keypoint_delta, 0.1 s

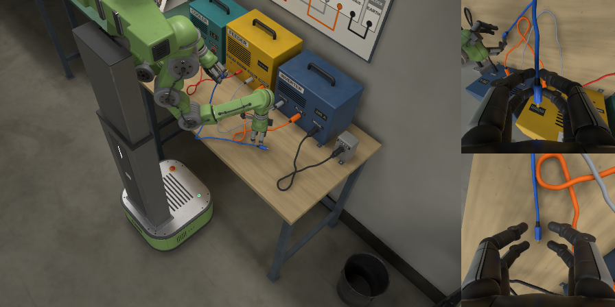R 150 1444 1143, 1 100 -1, 28 0 96, 31, tips 18 -23 146, 18 24 147, -18 24 146, -18 -23 147. L -29 1267 1340, 50 86 -8, -56 39 73, 3, tips 18 8 148, 18 -11 147, -18 -13 146, -18 13 146. Base. Camera 2337, 1 81 59, 100 -1 0

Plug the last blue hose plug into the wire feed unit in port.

R500505500498501496501501504i500501500m500501500r500500500 L500500500502498497497502503t500466477i500545468m500542471r500459472 B500500500
